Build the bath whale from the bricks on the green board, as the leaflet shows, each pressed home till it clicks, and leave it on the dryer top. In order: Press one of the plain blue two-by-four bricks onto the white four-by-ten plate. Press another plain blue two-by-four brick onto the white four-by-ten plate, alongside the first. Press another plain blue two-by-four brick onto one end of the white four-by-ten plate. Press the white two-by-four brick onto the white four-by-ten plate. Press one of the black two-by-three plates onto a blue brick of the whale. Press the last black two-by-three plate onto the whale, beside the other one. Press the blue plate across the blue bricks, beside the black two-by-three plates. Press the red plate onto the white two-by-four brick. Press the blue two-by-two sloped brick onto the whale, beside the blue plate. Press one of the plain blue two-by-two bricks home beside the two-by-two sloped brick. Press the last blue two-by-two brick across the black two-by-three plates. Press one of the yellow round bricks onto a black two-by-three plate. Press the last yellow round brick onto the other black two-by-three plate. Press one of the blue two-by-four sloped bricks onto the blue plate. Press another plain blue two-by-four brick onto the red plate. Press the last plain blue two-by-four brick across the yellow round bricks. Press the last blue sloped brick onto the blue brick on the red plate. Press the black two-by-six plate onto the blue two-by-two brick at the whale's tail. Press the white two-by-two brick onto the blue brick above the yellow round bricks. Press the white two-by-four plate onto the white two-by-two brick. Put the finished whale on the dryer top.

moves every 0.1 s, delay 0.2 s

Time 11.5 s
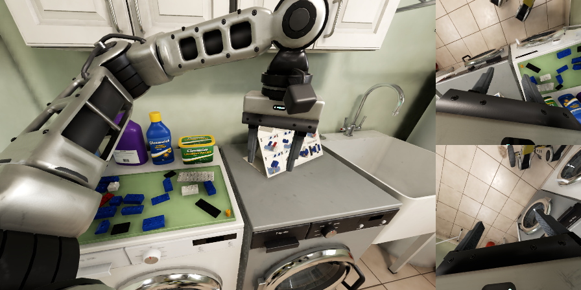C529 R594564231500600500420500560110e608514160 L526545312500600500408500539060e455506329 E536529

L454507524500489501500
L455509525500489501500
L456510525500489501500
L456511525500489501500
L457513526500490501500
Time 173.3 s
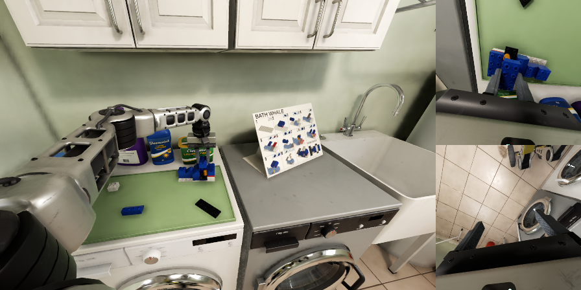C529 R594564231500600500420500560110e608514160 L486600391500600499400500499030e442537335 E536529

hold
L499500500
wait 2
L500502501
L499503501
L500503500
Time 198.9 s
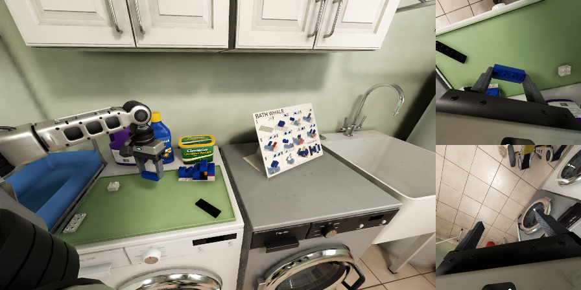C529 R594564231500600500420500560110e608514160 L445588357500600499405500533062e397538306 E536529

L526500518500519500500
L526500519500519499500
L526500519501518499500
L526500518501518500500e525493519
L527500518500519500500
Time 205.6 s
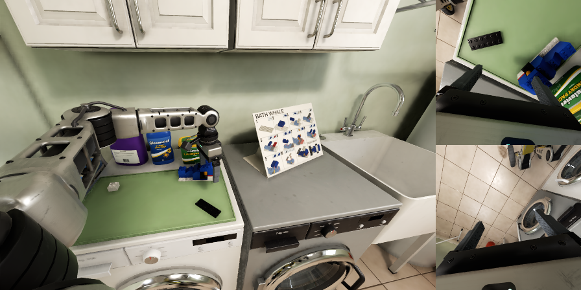C529 R594564231500600500420500560110e608514160 L493595367500600501452499588106e432534332 E536529

L499502468499481500500
L499506469499482500500
L499518475500485500500e494503497
L499529483500490500500e498505499
L500531491499495500500e501507501
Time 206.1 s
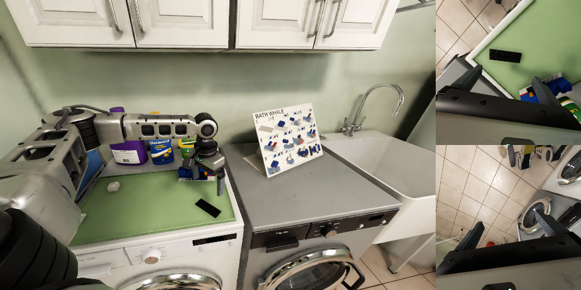C529 R594564231500600500420500560110e608514160 L492597351500600500425500566106e425534329 E536529

L500526497e502507501
L500516500
hold
L500501500
hold
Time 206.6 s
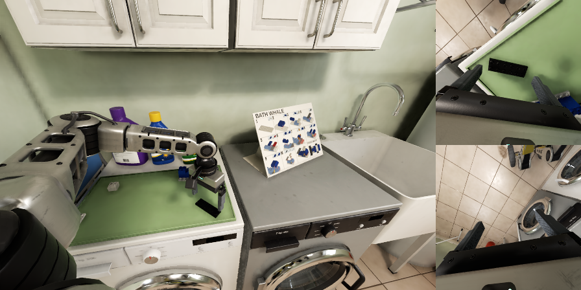C529 R594564231500600500420500560110e608514160 L492609347499600500421500561106e425537329 E536529

hold
L500508501
L500516501
L500520500
L500518500
L500512500
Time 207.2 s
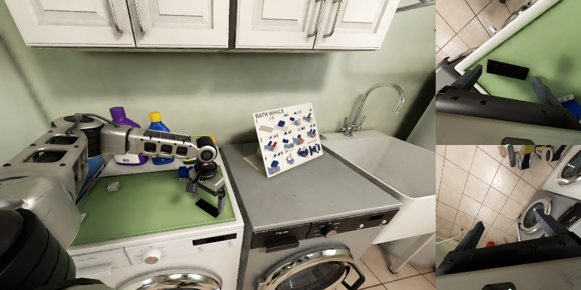C529 R594564231500600500420500560110e608514160 L492614347500600499421500561106e425538329 E536529

L500505500
L500501500
hold
hold
L500500500500500500460
L500500500500500500460
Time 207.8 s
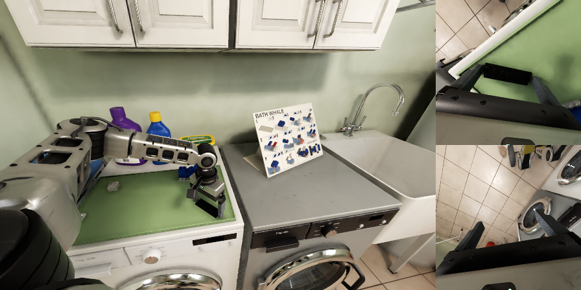C529 R594564231500600500420500560110e608514160 L492618347500600500421500561106e426540329 E536529

L500500500500500500460
L500500500500500500490
L500500500500500500490
L500500500500500500490
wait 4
L500486500
L499470501500501500500
L495458507500504500500
L490455514500508500500
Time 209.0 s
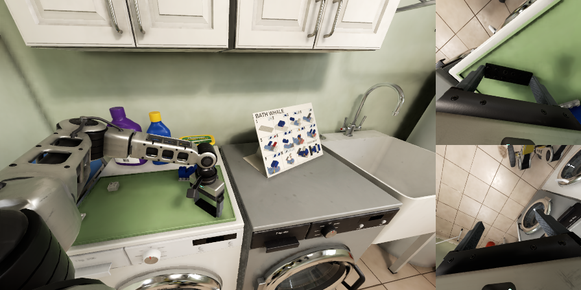C529 R594564231500600500420500560110e608514160 L492616347500600500421500561095e426540329 E536529

L484463523500513500500e490487494
L480476529500517500500
L478488532500519500500
L477495532500520500500
L478499532500520500500
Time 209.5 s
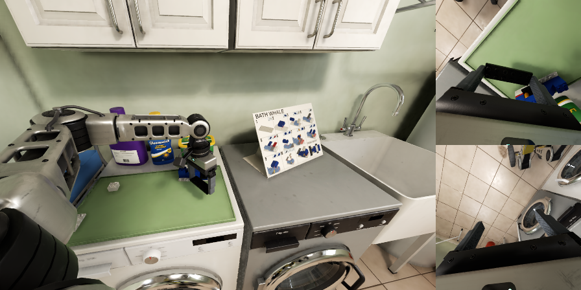C529 R594564231500600500420500560110e608514160 L487597355500600500431500572095e421534327 E536529

L478500532501519500500
L478501533501519501500
L477500533501519501500
L478500532500519500500
L478501531500519500500
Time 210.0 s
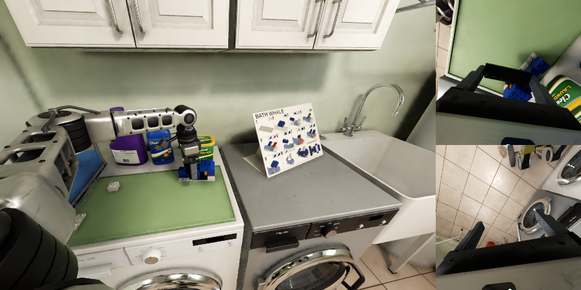C529 R594564231500600500420500560110e608514160 L475595372500600500460501592095e420535326 E536529

L481506528501517500500
L484513523501514500500
L490519515501509500500e508503504
L496520507501505500500
L499514502
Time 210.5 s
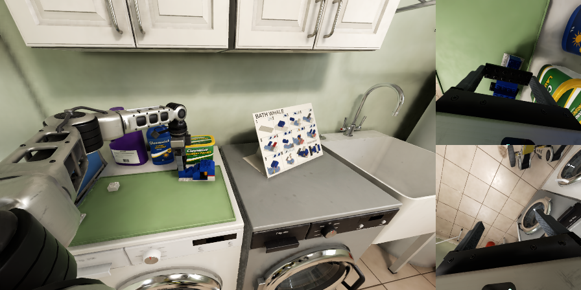C529 R594564231500600500420500560110e608514160 L464598389500600499495501600095e425536329 E536529

hold
hold
L500500500
hold
hold
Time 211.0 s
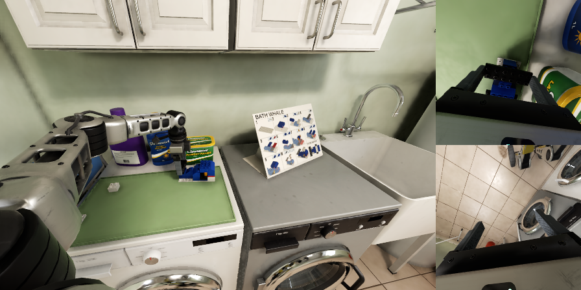C529 R594565231500600500420500560110e608515160 L462605391500600500499500600095e426538330 E536529

L500501500
L500503500
L500503500
L500503500
hold
L500501500
hold
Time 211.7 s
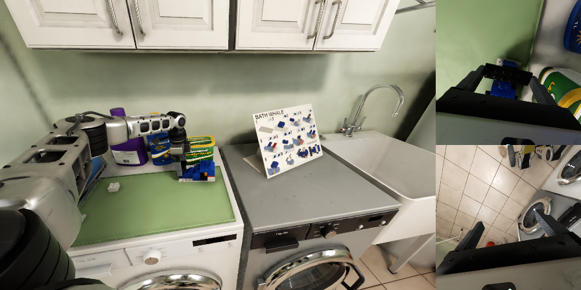C529 R594565231500600500420500560110e608515160 L462606391500600500499500600095e427539330 E536529

hold
L500502500
L500504500
L500508500
L500511500
L500512500
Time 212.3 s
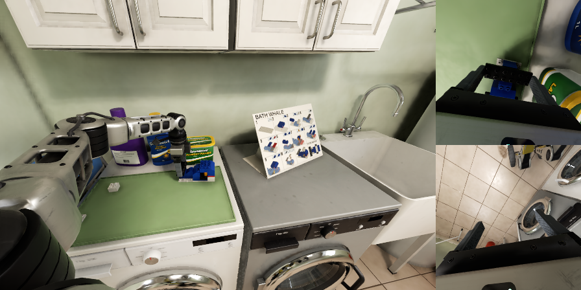C529 R594565231500600500420500560110e608515160 L462607391500600500499500600095e427539330 E536529

L500509500
L500505500
L500502500
L500501500
hold
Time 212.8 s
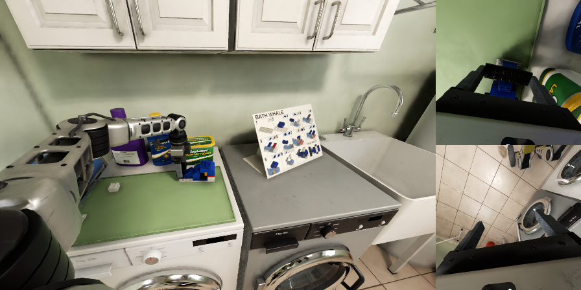C529 R594565231500600500420500560110e608515160 L462608391500600500499500600095e427539330 E536529

hold
L500501500500500500510
L500501500500500500506
hold
hold
hold
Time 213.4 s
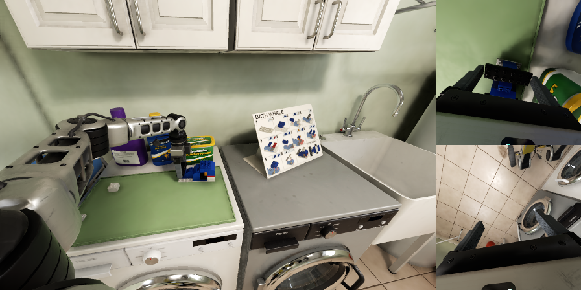C529 R594565231500600500420500560110e608515160 L462608391500600500499500600101e427539330 E536529

hold
L498488500
L493479498
L478483494500498500500
L461494489499497500460
L451499487499496500460
L450500487500496500460
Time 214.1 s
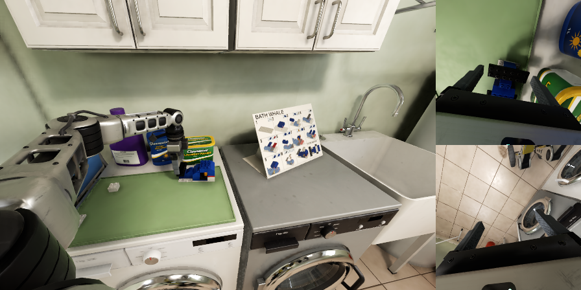C529 R594565231500600500420500560110e608515160 L460603391500600500499500600101e423538328 E536529

L451500487500497500473
L452500486500497500500
L451500486500496500500
L451500487500496500500
L451500487500497500500e482503479
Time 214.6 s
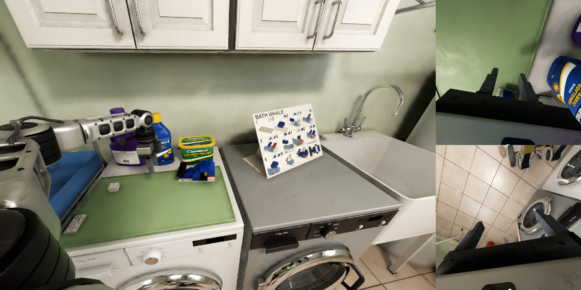C529 R594565231500600500420500560110e608515160 L432602383500600500491500600044e407538316 E536529

L451500487500497500500e484504480
L451500487500496501500e486503481
L454501487500496501500e490501484
L463508489499497500500e493502489
L475514493
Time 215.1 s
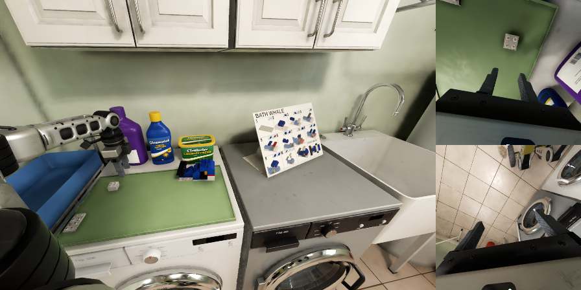C529 R594564231500600500420500560110e608514160 L406600376500600500485500599044e397537305 E536529

L488519497
L496519499
L500512500
L500505500
hold
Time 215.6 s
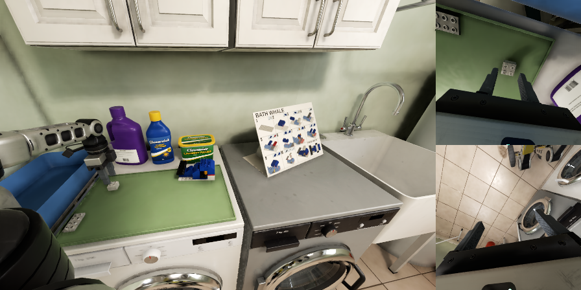C529 R594563231500600500420500560110e608514160 L394606373500600499482501598044e395538303 E536529

hold
hold
L500507500
L501513500
L500516500
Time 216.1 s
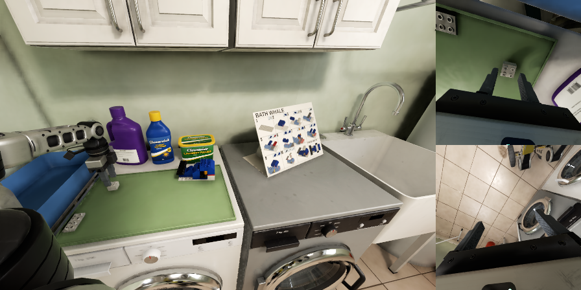C529 R594563231500600500420500560110e608514160 L394609373500600500482501598044e395538303 E536529

L500515500
L500510500
L500505500
hold
hold
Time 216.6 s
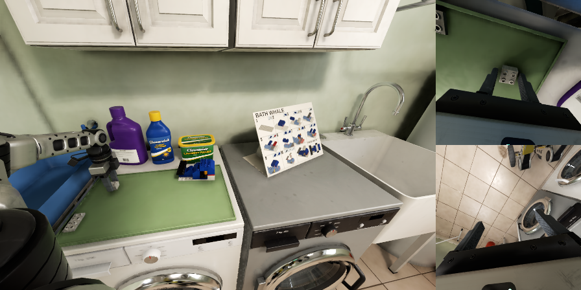C529 R594563231500600500420500560110e608514160 L394616373500600499482501598044e397538305 E536529

hold
L500500500500500500460
L500500500500500500460
L500500500500500500465
hold
hold
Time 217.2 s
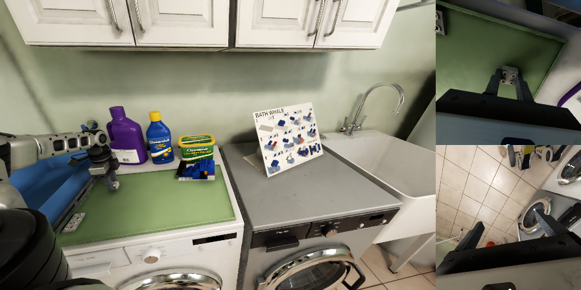C529 R594563231500600500420500560110e608514160 L394616373500600499482501598030e397538305 E536529

hold
L500487500
L500473500
L501459500501499500500
L505453501500498500500
L514453503500494500500
L525459506499489500500
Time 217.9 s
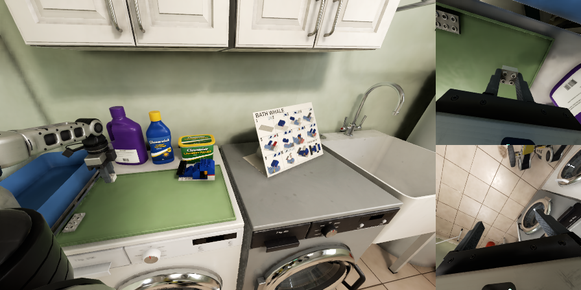C529 R594563231500600500420500560110e608514160 L395603373500600500481500598030e395537302 E536529

L534472507499485500500
L540484508500483500500
L542494509500482500500
L542498509500482500500
L541500509500482500500
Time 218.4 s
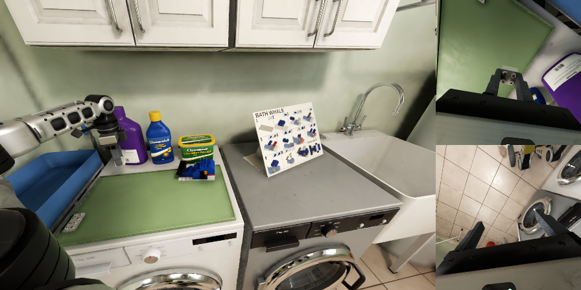C529 R594563231500600500420500560110e608514160 L410587376500600500458500591030e396536305 E536529

L541500509500482500500
L542501508500482500500
L542501508500482499500
L541500509500482499500
Re500500501 L541499509500482500500e521497518
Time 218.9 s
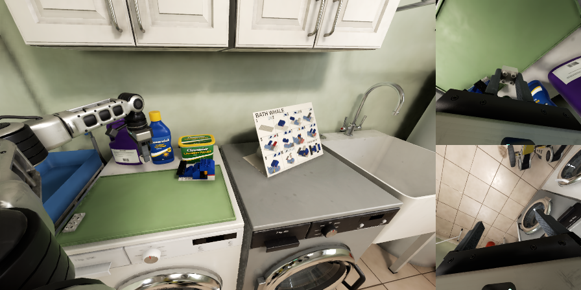C529 R594563231500600500420500560110e608514160 L430587380499600500433500575030e404537314 E536529

L541500509500482500500
L541499509500482500500
L540501508500482500500
L541500508501482500500
L541500509501482499500
